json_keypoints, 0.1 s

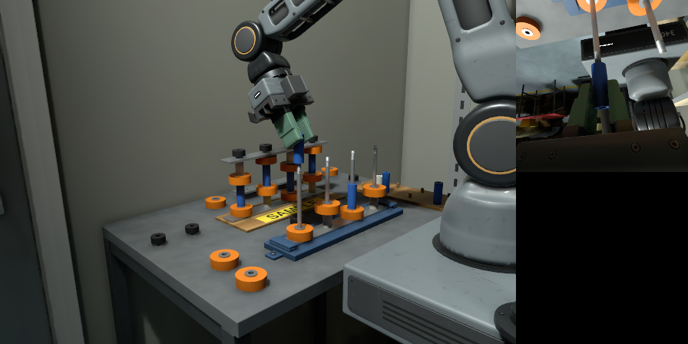R 336 126 1061, -54 0 -84, 0 -100 0, 17. Base. Camera -170 634 1182, 75 -62 -25, -64 -77 -3
{"arm": {"points": [400.3, 125.2, 1161.8, 335.6, 144.0, 1060.9, 335.5, 107.3, 1060.8]}, "base": [0.0, 0.0, 0.000]}

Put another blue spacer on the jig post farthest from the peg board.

{"arm": {"points": [400.4, 125.4, 1155.2, 335.7, 136.0, 1054.2, 335.7, 115.7, 1054.1]}}
